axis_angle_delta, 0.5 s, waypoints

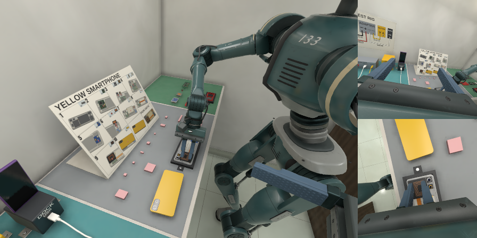R 376 36 35, 9 35 -93, 97 -26 0, 20. L 334 427 369, 86 -50 -7, -50 -86 5, 110. Base. Camera 412 519 546, 1 -82 -58, -100 -5 6

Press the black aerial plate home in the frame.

right position: -0.2 -0.5 -1.8
base: 0.0 0.0 0.0
